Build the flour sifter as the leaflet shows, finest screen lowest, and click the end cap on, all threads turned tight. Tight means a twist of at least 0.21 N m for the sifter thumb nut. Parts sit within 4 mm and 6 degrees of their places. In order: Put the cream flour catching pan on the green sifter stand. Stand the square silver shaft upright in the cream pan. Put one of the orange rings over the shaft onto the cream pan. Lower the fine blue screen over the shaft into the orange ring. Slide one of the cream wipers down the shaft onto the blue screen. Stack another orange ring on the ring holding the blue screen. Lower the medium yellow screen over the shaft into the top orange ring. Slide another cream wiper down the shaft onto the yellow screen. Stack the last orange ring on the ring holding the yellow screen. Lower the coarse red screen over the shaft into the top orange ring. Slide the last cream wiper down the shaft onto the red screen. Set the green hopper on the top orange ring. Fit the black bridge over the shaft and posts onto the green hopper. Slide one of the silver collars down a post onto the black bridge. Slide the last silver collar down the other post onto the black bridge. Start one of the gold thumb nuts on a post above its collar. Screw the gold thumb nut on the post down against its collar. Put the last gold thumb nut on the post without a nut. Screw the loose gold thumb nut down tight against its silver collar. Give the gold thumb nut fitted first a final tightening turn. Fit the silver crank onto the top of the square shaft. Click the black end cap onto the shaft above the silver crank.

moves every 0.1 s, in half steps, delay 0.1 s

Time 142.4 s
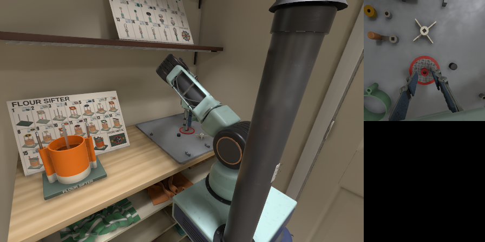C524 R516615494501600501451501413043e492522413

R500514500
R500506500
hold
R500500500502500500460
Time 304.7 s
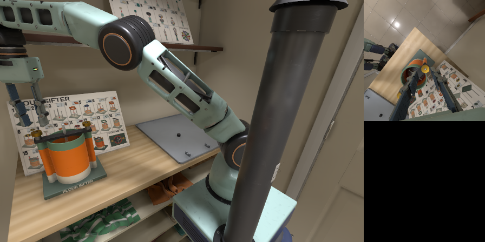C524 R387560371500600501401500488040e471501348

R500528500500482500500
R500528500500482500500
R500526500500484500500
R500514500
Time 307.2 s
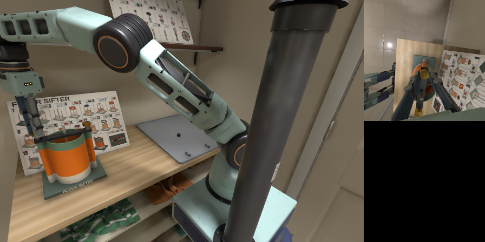C524 R386567370499600500412499548025e471501344

R502500502500504500513
hold
hold
hold
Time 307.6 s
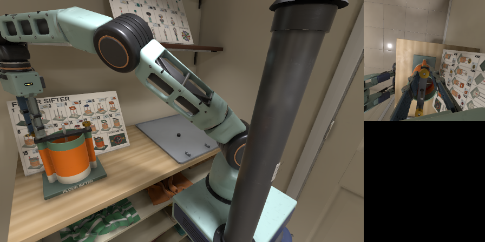C524 R387567371499600500413499550038e471501344

hold
hold
R500472500
R504444504
R522434516500502500500
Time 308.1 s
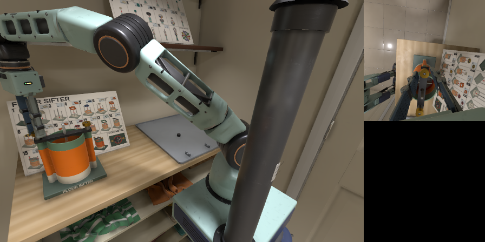C524 R386565371499600500413499550038e471501344

R542446530
R562468546500504498500
R578488559500506498503
R583504565500506500500e560448498
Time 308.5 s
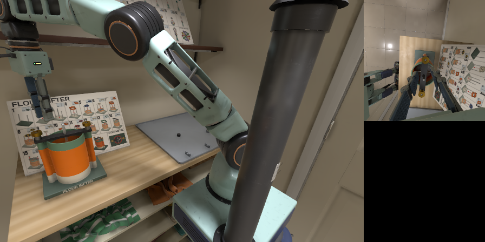C524 R395554377499600501414499551038e477494346

R585512565500506500500
R585520565500506498500
R581522565502506498500
R583524565502506498500
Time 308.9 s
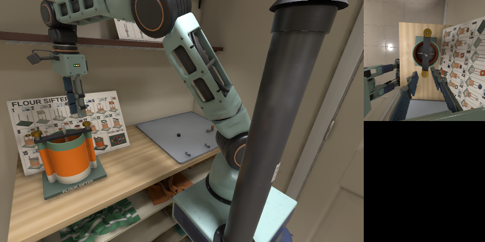C524 R414556391499600500417499556041e490483347

R584524563
R583524565500506500500
R582524563500508500500
R582524563500506498500
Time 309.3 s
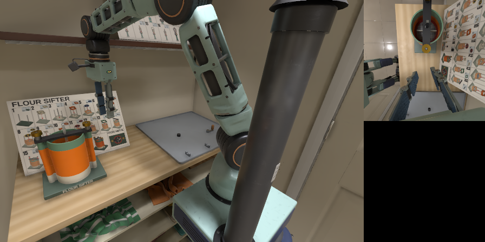C524 R435562407499600500420499560041e502477351

R584524563502504498500
R584526563502506498500
R582524563500506500500e514496514
R581526565500506500500
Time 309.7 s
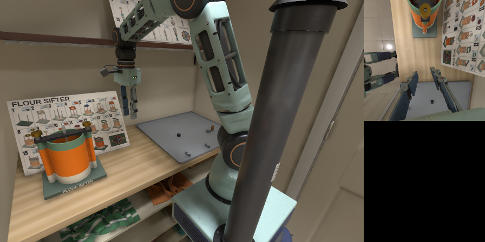C524 R451567419499600501422499563041e507475354

R582526563500506498500
R585526565502506498500
R583526565502506500500
R583524565500506500500
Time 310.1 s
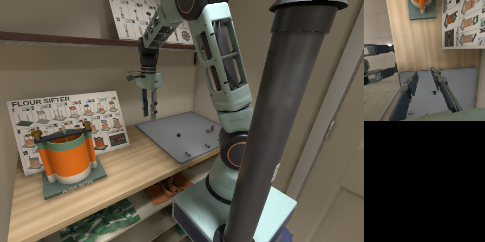C524 R469573433499600500425499566041e509475359

R583526565500506498500
R581526565502506498500
R582524563502506500500
R582524563502506500500
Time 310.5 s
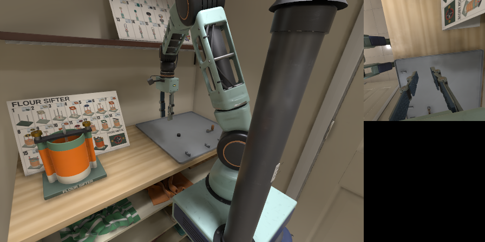C524 R490579448500600501428499570041e508477369

R583526565500506498500
R583526565500506500500
R584524563502506500500
R584524563502506500500e500528558
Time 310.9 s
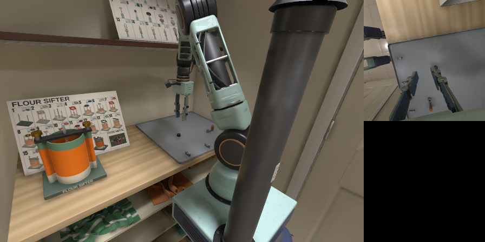C524 R506584461500600500431500572041e508481379

R582526563502506500500
R581526565502506498500
R583526565502506498500
R582528563502506500500
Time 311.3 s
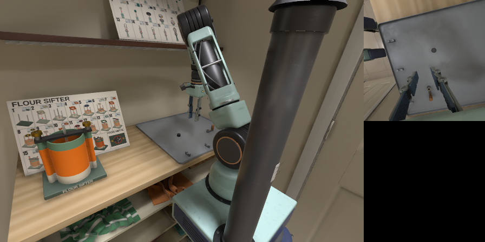C524 R527590476500600500435500576041e510490397

R582530563502506500500
R578534559502504500500
R568540553502504500500
R546544536
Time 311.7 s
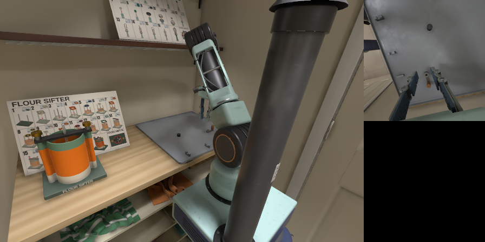C524 R543596487500600500437500578041e516498409

R522542518502502500500
R506526504
hold
hold
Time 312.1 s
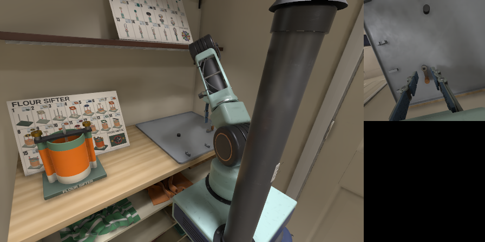C524 R550605492500600500439500579041e520504415

hold
R500518500
R500536500
R500544500
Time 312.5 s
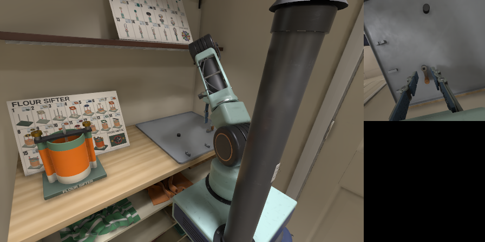C524 R549606492500600501439500579041e520504415

R500540500
R500536500
R500534500
R500522500
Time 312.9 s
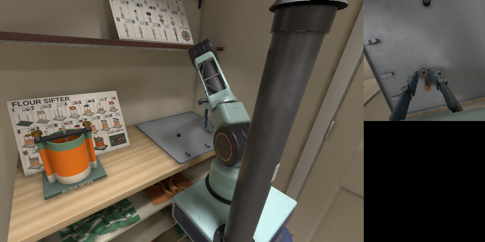C524 R549616492500600501439500579041e520508419

hold
hold
R500498500500500500460
hold
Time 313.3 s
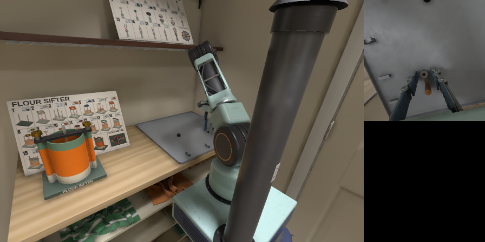C524 R549618492500600501438500579041e520509419

hold
hold
hold
hold
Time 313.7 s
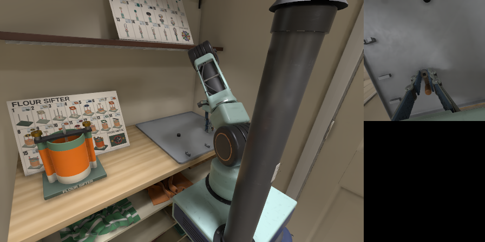C524 R549618492500600501439500579020e520509419

hold
hold
R498472500e492490490
R494444496
R474428482
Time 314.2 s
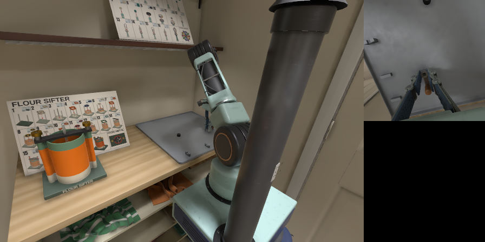C524 R549614492500600501438500579020e519508418

R454430464
R436438451
R426450443
R420462439
